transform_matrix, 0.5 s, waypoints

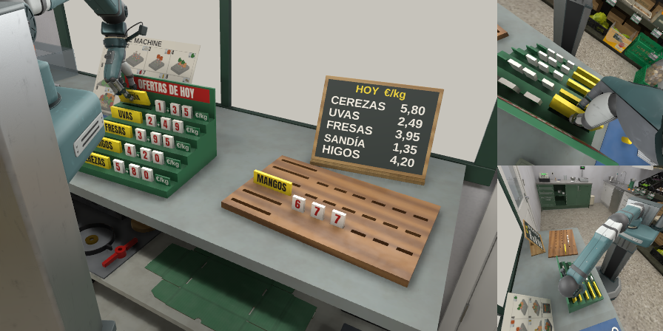R 675 16 170, 22 -36 -91, -82 44 -37, 0, tips 15 35 125, 16 55 126, 7 44 66. Base. Camera -441 -326 567, 87 -1 -49, 0 -100 2
matrix: -0.531 -0.819 0.217 0.675 -0.823 0.438 -0.362 0.016 0.201 -0.371 -0.907 0.170; gripper: 0.000; thumb: 0.015 0.035 0.125; index: 0.016 0.055 0.126; middle: 0.007 0.044 0.066
base: 0.000 0.000 0.000

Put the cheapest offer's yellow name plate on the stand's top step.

matrix: -0.531 -0.819 0.218 0.678 -0.823 0.437 -0.362 0.015 0.202 -0.371 -0.906 0.158; thumb: 0.015 0.042 0.123; index: 0.017 0.049 0.124
